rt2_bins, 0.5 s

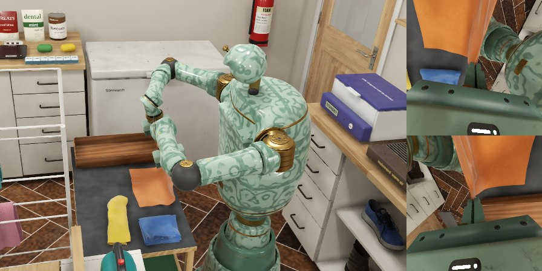R 339 -237 122, -23 0 -97, 97 1 -23, 2. L 339 -7 122, -23 0 -97, -97 0 23, 2. Base. Camera 712 1371 1132, -28 -82 -50, -96 28 8

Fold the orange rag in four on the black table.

0 154 128 117 127 143 128 255 153 128 118 128 140 128 255 128 128 128
